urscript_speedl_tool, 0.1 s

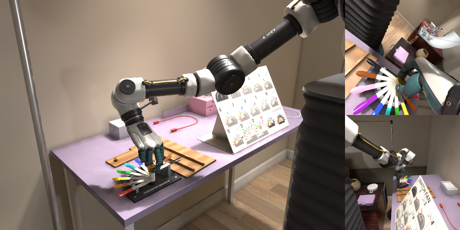R -67 436 752, 0 100 1, 69 1 -72, 22, tips 15 25 124, 24 60 126, 6 63 126, -10 40 66, -22 39 60. Base. Camera 508, 0 34 94, 100 1 0

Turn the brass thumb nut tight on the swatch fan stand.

speedl(in_tool([0.000, 0.000, 0.000, -0.01, 0.01, 1.74]), a=5)
rq_move(245)
set_thumb([0.005, 0.059, -0.016])
set_index([-0.003, -0.026, -0.009])
set_middle([-0.004, -0.027, -0.011])
set_ring([0.001, 0.005, -0.022])
set_little([0.005, 0.000, -0.022])
set_base([0.000, 0.000, 0.00])
